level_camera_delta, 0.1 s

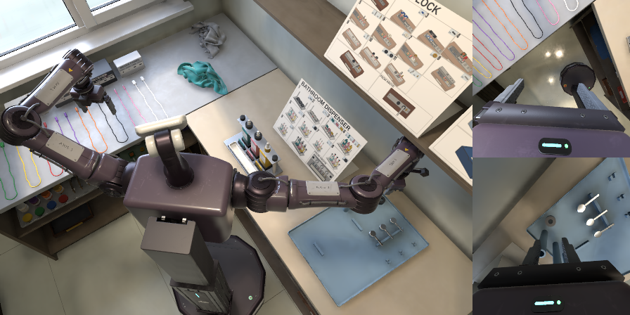R 527 1263 602, -2 100 0, -8 0 -100, 42. L -602 1010 846, 0 100 0, 99 0 -13, 110. Base. Camera 2190, -5 86 52, 100 6 0

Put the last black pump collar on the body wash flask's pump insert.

R519547500500508499500 L500500500 B500500500
